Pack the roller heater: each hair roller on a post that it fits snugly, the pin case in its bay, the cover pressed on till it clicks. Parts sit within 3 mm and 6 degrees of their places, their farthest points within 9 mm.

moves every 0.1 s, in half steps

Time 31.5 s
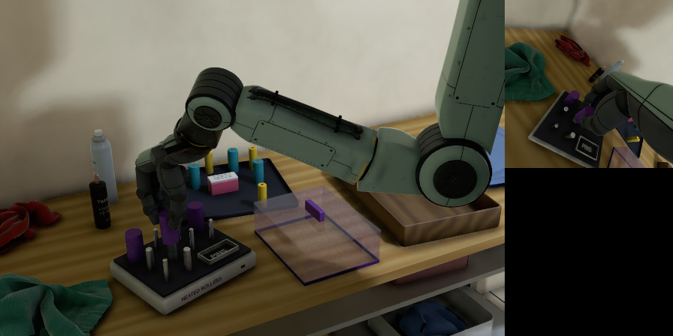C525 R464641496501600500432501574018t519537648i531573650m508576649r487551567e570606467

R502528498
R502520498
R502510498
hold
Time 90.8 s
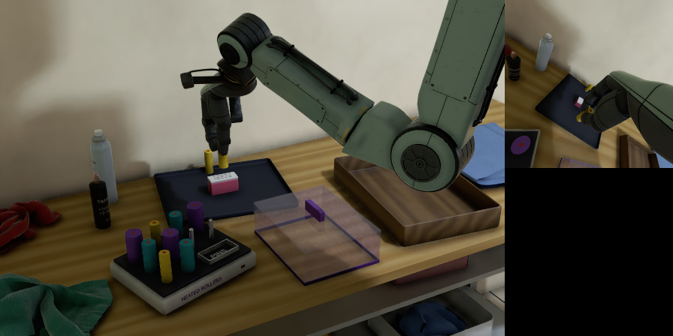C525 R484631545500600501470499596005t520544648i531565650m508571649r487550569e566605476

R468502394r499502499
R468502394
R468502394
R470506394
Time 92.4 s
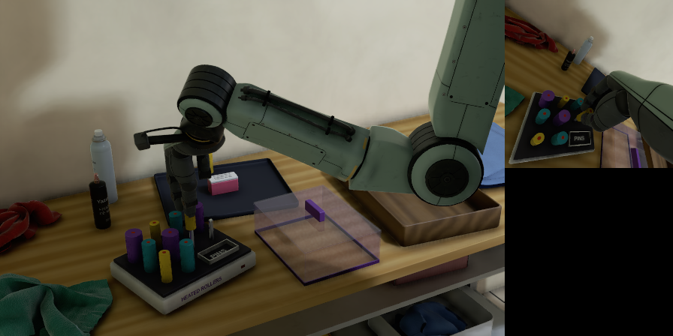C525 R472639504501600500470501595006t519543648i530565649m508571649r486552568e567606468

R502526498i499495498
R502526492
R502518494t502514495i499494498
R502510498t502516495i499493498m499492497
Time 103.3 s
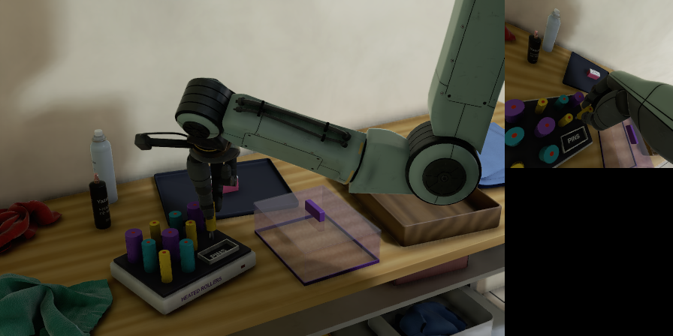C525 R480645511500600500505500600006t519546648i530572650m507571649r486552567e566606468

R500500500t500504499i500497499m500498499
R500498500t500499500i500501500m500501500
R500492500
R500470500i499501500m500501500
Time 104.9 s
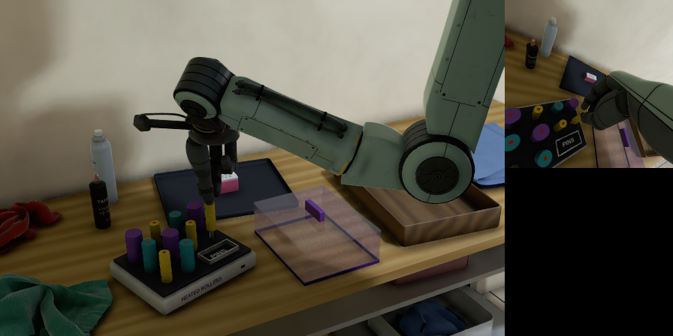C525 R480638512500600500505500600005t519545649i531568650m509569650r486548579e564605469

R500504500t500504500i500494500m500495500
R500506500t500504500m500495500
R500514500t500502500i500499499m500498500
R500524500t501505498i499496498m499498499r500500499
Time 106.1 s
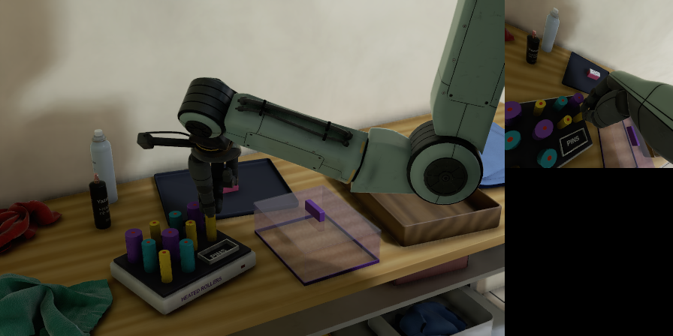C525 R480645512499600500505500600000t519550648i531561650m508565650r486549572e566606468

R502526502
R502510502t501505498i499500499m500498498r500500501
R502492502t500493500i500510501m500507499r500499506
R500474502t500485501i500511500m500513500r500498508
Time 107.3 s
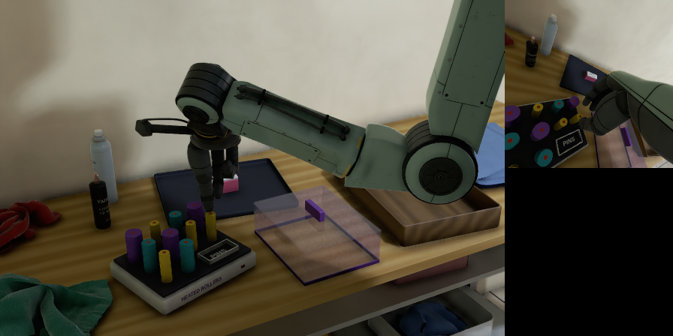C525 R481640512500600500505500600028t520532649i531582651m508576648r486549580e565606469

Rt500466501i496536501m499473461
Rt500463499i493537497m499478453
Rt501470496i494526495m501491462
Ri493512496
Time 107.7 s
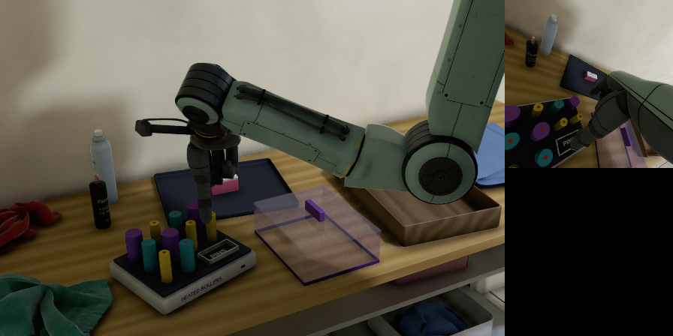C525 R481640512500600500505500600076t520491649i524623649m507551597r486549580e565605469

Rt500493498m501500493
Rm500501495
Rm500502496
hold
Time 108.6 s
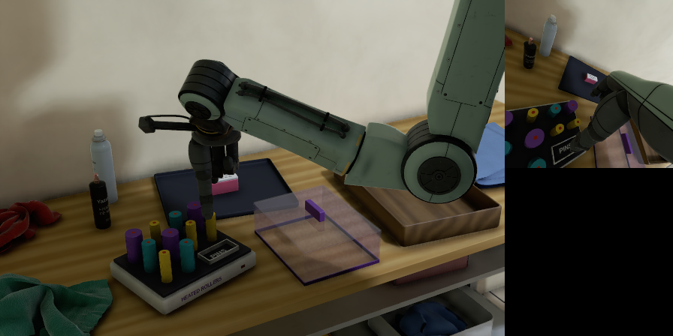C525 R481640518500600499502501600073t519493648i519619650m508553590r486549580e565605470

R504504596500486500500t500511500i500490499
R506504603500484500500t500511500i500490499
R506506603502482500500t500511500i500490500
R504508602502480500500t500511500i500490500
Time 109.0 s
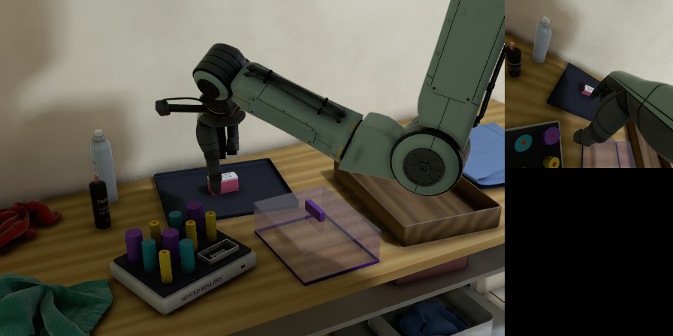C525 R482641539501600499490501599053t520507649i519606650m508553590r486549580e564605475

R504512602502480500500t500512500i500489500
R504518602502480502500t500511500i500489500
R506526599502480502500t500510500i500489500
R504536592504482502500t500507500i500495500
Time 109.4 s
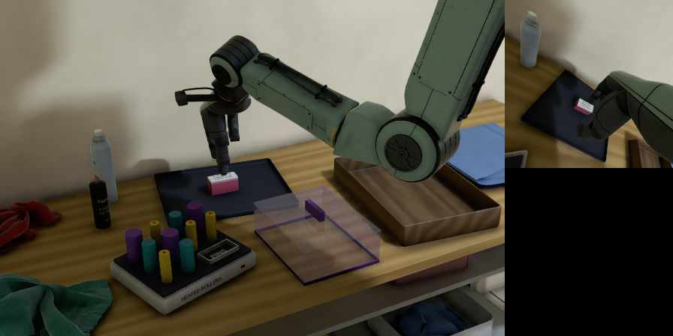C525 R482645562501600498475502597033t519520649i520592650m508553590r486549580e561603482

R505546582504484502500t500502500i500496500
R503550554502490500500t500498500i499500500
R500546526502494500500t500503499i500494499m500500499r500500499
R500528506t500501500i500499500m500499500
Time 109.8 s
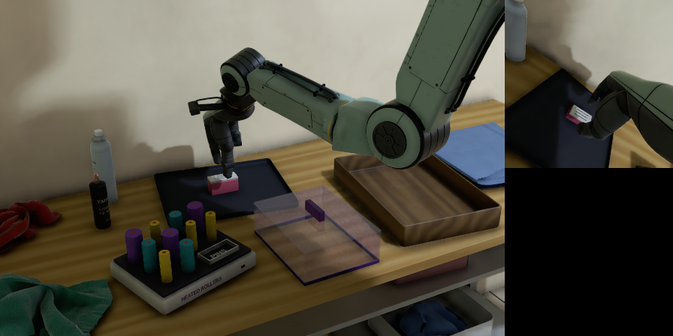C525 R483656574501600499466501594030t519522649i519589650m508553590r486548580e559602488

R502510500t500503500i500497500
Rt500510499i501491499m500500497r500500498
Rt500502500i500498500m500501500r500500501
R498502500t500499500
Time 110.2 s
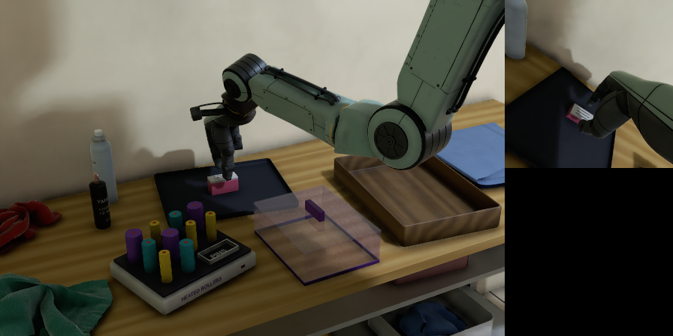C525 R483657574501600500466500594019t520529648i520582649m508552587r486549578e559602488

R500514500t500499501i500501501m500500502
R500526500t500503500i500497500
R500530500t500504500i500496500
R500526500t500505500i500495500
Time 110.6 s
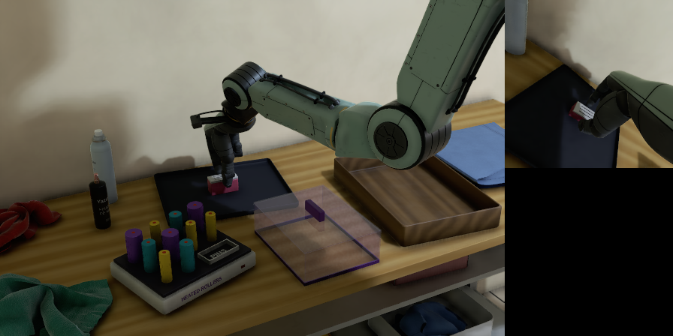C525 R483661574501600500466501594019t520529648i520583650m508552589r486549580e559602488

R500514500t500504500i500496500
Rt500504500i500496500
Rt500504500i501495500
Rt500504500
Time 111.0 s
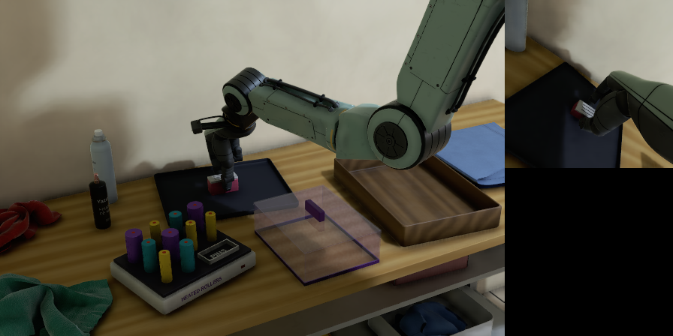C525 R483663574501600500466500594013t520534649i520579650m508552589r486549580e559602488

Rt500499500i500498500
Rt500505498i500494498m500500499r500500499
R500496498t501512496i502488496m500500496r500500496
R500476498t502518495i503484495
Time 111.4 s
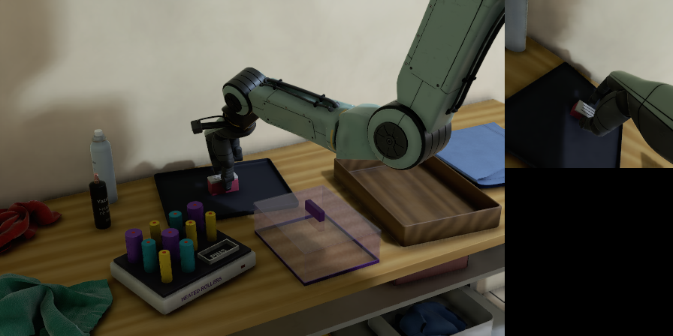C525 R483663574501600500466500594011t520534648i521577650m508552589r486549580e559602488

R500448498500498500500m500500496r500500496
R505424488502494500500m500500496r500500497
R510414473506492500500m500500496r500500497
R515422447506490500500m500500496r500500497
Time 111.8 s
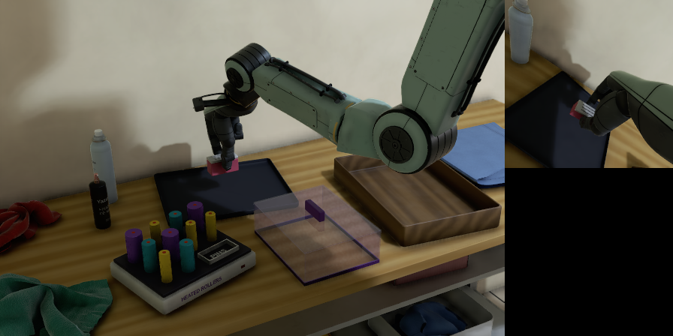C525 R484648571500600502463498593010t520535648i522576650m508552583r486549574e561603485

R523440425506488500500m500500496r500501497
R525462411506486500500
R528480404506486500500m500500497r500501497
R528492400508486500500
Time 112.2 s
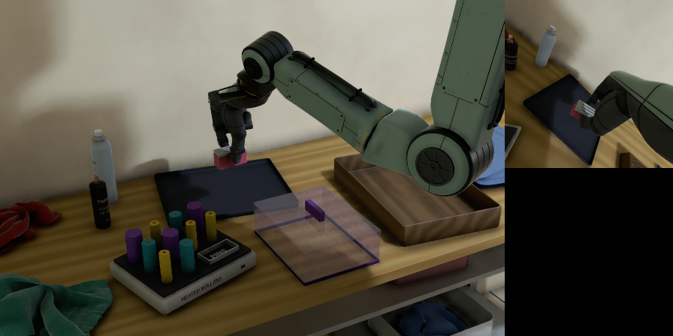C525 R489639553499600508454492588010t520535648i522576650m508552579r486550571e573606473

R526498399508484498500m500501497r500501497
R520502397506484498500
R512502397506486500500
R502502396506486500500r500501499
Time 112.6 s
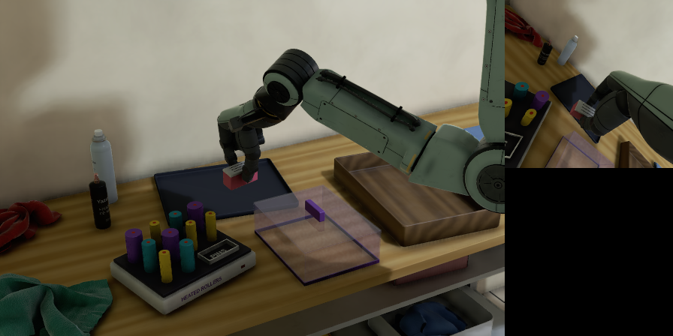C525 R494638531498599514445487582010t520535648i522576650m508553576r486551568e590606462

R490502397506486500500
R476502402506486500500
R466506408506488500500
R461520413504488500500
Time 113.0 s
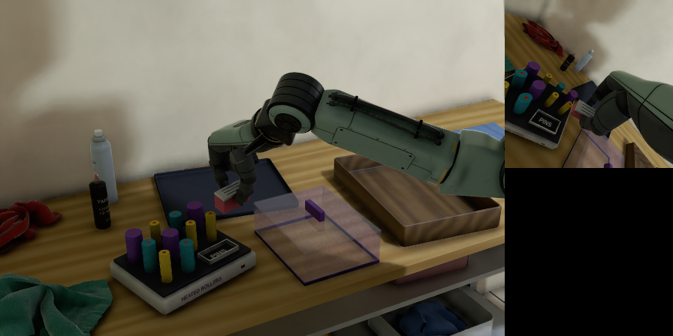C525 R491638513496598519438482576010t520535648i522576650m508553576r486551567e598606463

R461534421502490500500
R475542452502494500500
R491546483
R500532498
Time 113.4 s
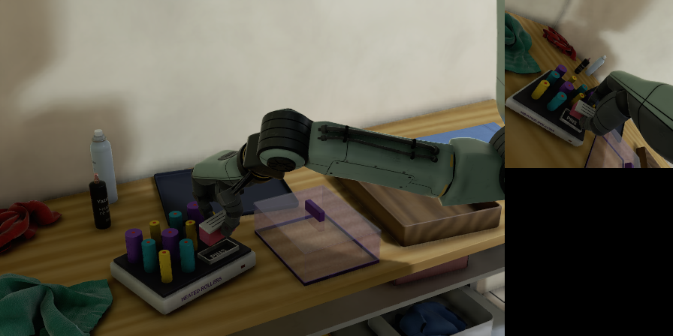C525 R485647500495597522434480572010t520535648i522576650m508553576r486551567e597606466

hold
R500500500
hold
R500500500
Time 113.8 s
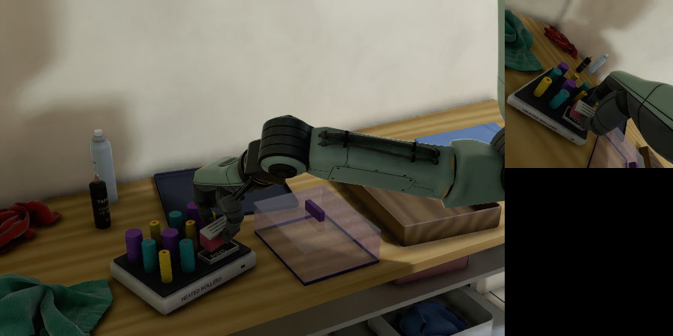C525 R485649500494597522434480572010t520535648i522576650m508553576r486551567e597606465

R500506500498500504500
R502514500498502506500
R502516500t503516496m500501500
R500514498
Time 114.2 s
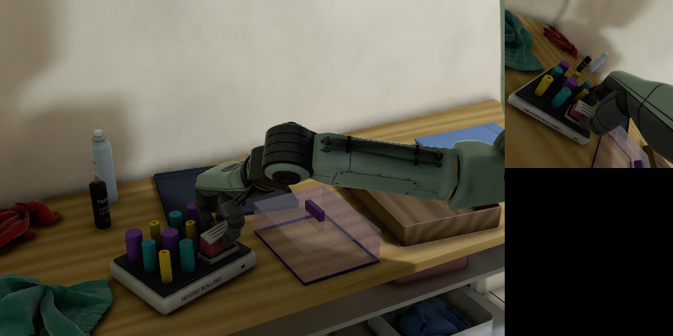C525 R485651500492598521435479573010t520535648i522576650m508554576r486551567e598606465

R498510494
R499504490
R500502492494500498500
R500502498486500497500
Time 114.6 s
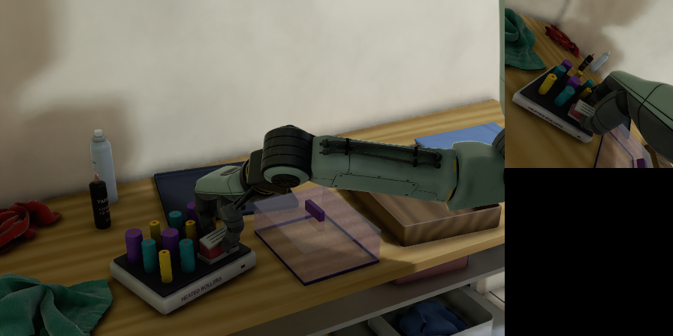C525 R485652498493598518435482573010t520537648i521577650m508554576r486551567e598606466

R498504504480500495500
R498508508478500493500
R498510508478500493500
R498510508480500493500
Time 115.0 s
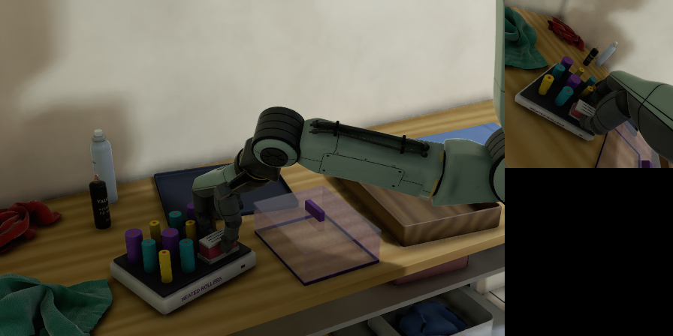C525 R484654499498600503434496575010t520537648i521577650m508554576r486551567e594606464

R498508506
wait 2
Rt502508498i501491498
R500500500t500501500i500499500
Rt500499500i500501500
hold
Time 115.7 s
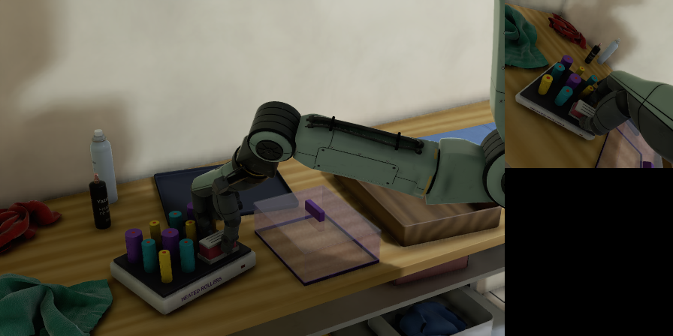C525 R484654500499600500434499575012t520535648i521578650m508554576r486551567e592606464

R500500500t500499500i500501500
R500496500
R500484500t500495500i499504500
R500470500t500494500i499505500m500499506r500498505
R500454500m500498509r500497508
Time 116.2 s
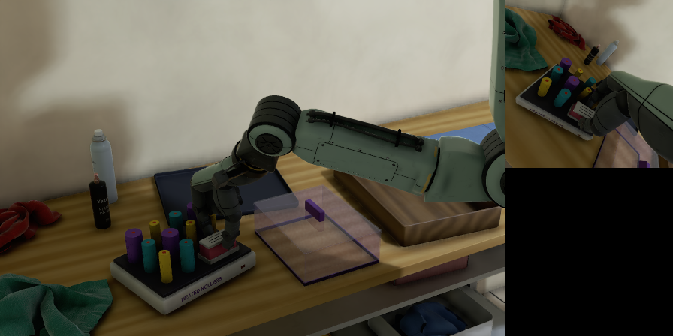C525 R484651500499600500434499575018t520531648i520582650m508554577r486551568e592606464

R500444500m500498509r500498509
R500452500m500500507r500499507
R500466500m500500505
R498482500m500500503r500500503
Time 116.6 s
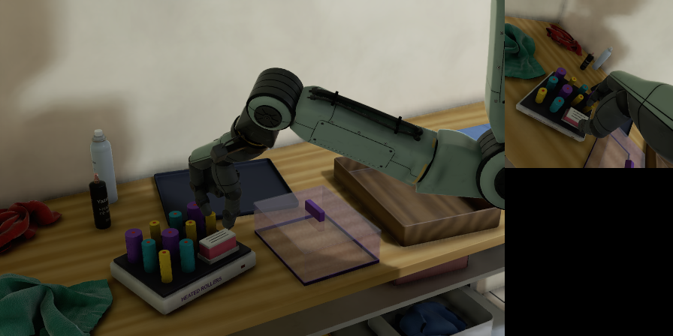C525 R484641500499600500434499575021t520528648i520585650m508552587r486548578e590607464

Rm500500502
R500500500
hold
hold
Rt500495501i500506501m499500505
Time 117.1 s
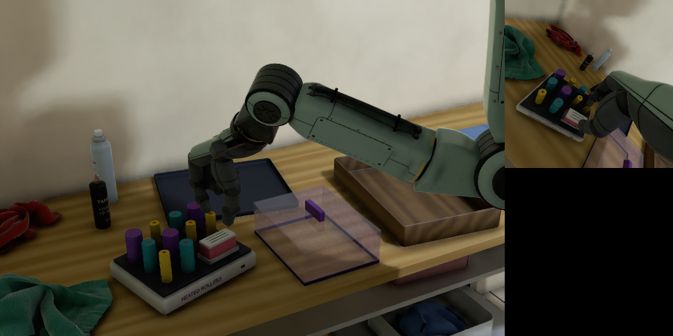C525 R484640500499600500434499575021t520528648i520585650m508552589r486549580e589607465

Rt499483502i501517502m499502523
Rt500471502i504530501m497526550
Rt500468499i508532498m497564554
Rt501474497i507523497m500563536
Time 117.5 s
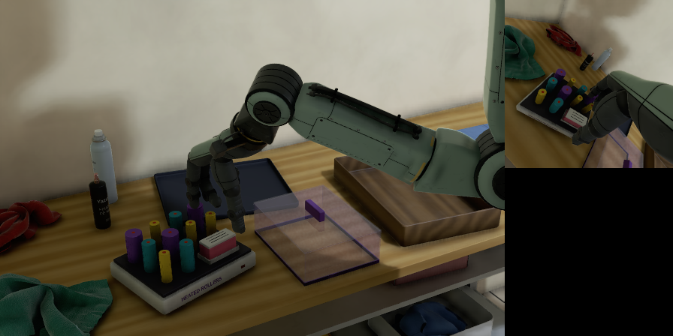C525 R484640500499600500434499575088t519497650i526618651m505591646r486549580e589607465

Ri507512497m503543511
Rt500493498i504504499m503522500
hold
hold
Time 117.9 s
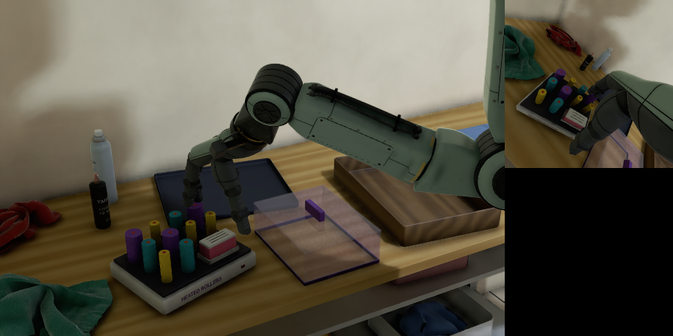C525 R484640500499600500434499575115t520487647i531622650m508624650r486549580e589607465

hold
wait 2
R502496502498498500500t500503501i500501500m500499500
R509484513500488500500t500509501i500497500m500496500
R517472525500478500500t500512501i500493500m500492500
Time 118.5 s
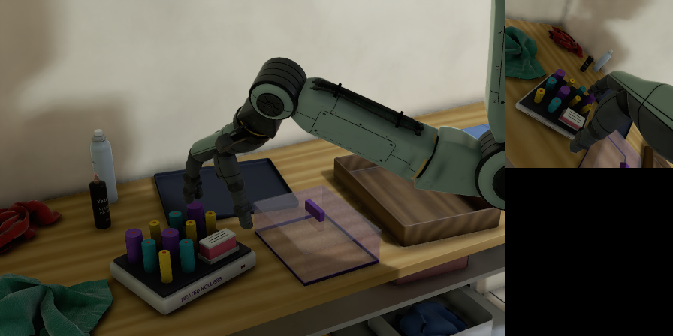C525 R485638501499600500429500571110t519493649i531621650m508624650r486549580e590607464

R526478536500470500500t500512500i500490500m500490500
R531490542500466500500t500511500i500490500m500489500
R536498540500466500500t500511500i500490500m500489500
R536500536502464500500t500511500i500490500m500489500
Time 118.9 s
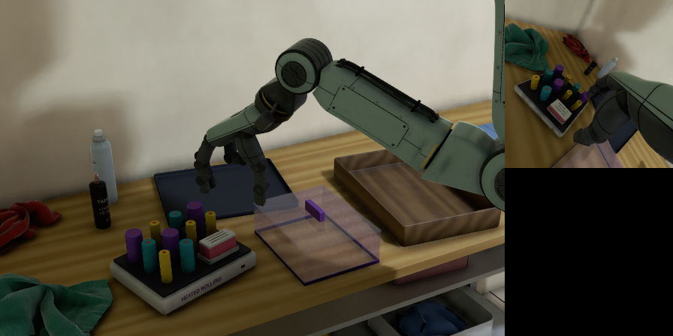C525 R492636510499600499414500551083t520507649i531608650m508610650r486549580e592606461

R538500528502464500500t500511500i500489500m500489500
R541500521500464498500t500511500i500489500m500489500
R543500515500464498500t500510500i500489500m500489500
R541500513502464500500t500510500i500489500m500488500
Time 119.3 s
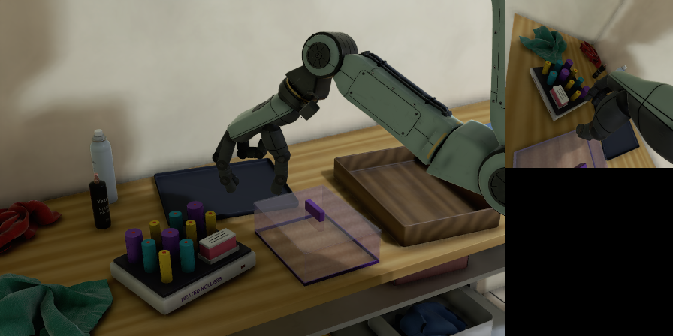C525 R501636514499600500403500525056t520520649i531594650m508596650r486549580e592606457

R541500511502466500500t500508500i500489500m500488500
R544500509500466498500t500508500i500489500m500489500
R546500507500464498500t500509500i500494500m500490500
R546502507500464498500t500502500i500494500m500495500
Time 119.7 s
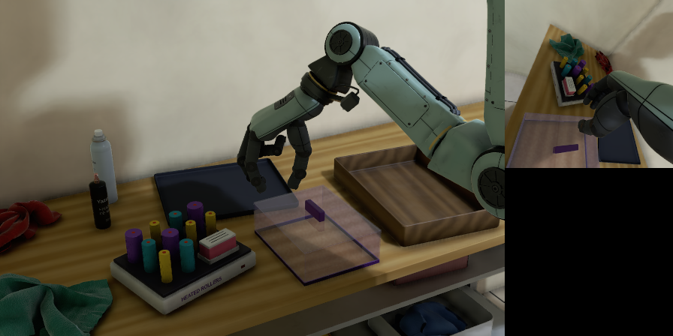C525 R511636516499600500400499498034t519529649i531583650m508583650r486549580e589606456

R546504505500464498500t500503500m500496500
R548506503500464498500m501500500
R552512505500464496500t501507499i500496499m500497499r500500498
R552520505500464496500t500502500i500500499m500499500r501500500
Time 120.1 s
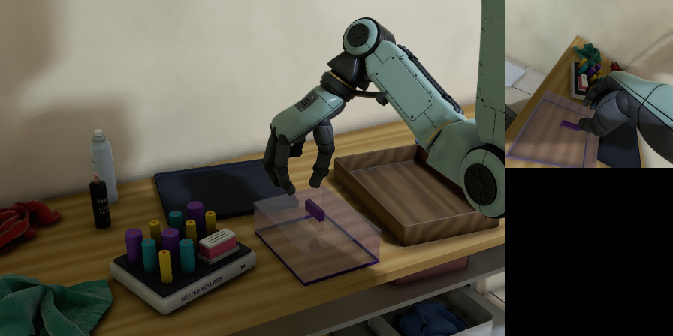C525 R522637517499600501404499471027t520533648i531578650m508580649r486549579e586606457

R540532504498470498500t500504499i500498499m500498499
R524538501498478498500t499499501i500502501m500500501r500500501
R510526501500488496500i500501501
R504510500
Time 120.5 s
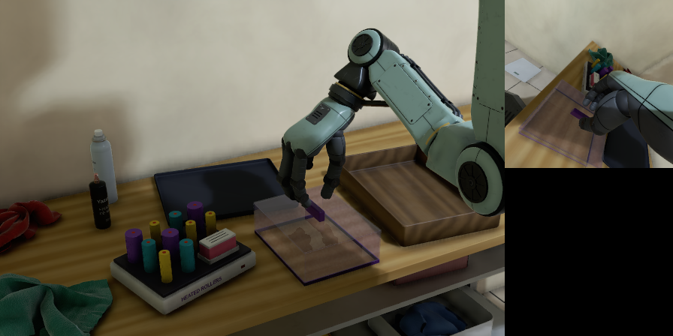C525 R526644518500600501409500458028t519533649i531580650m508580650r487549580e585607459

Rt500499500
R500500500
R500502500500500500500t500504500i500497500m500498500
R500514500t500506500i500494500m500495500
R500526498t500506500i500494500m500495500
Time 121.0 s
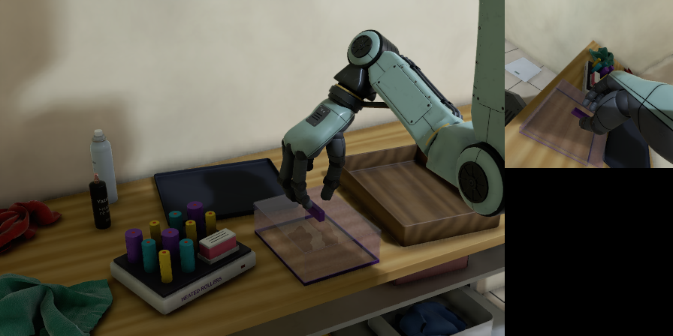C525 R527645518500600501409500458023t519535649i531577650m508578650r486549580e585607458

R500528498t500506500i500494500m500494500
R500526500t500505500i500494500m500494500
R500516500t500505500i500494500m500494500
Rt500506500i500493500m500494500
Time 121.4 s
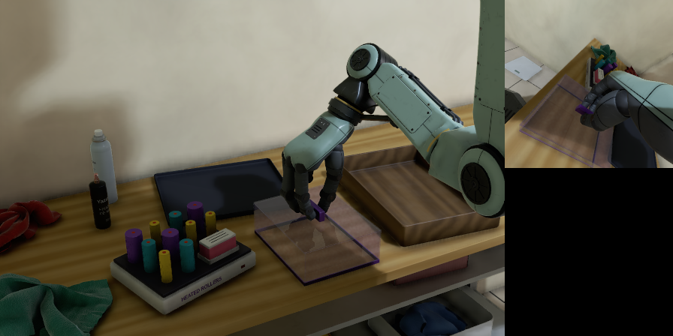C525 R527650518500600500409500458010t519541649i531570651m508571650r486549580e585606457

Rt500502499i500497499m500499499
Rt501511496i499494497m500496497r500500499
Rt502521492i498491496m499492495r500500496
Rt503527490i497487495m499489495
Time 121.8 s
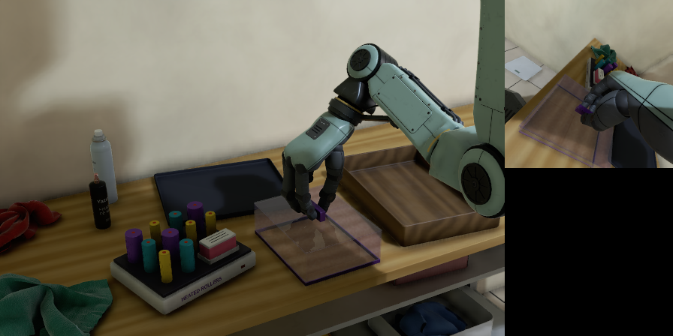C525 R527650518500600501409500458008t519542649i531569650m508570650r486549579e586606457

R500496500m499489495r500500496
R500474500r500500497
R498448500500504500500r500500497
R492426500500516500500r500501497
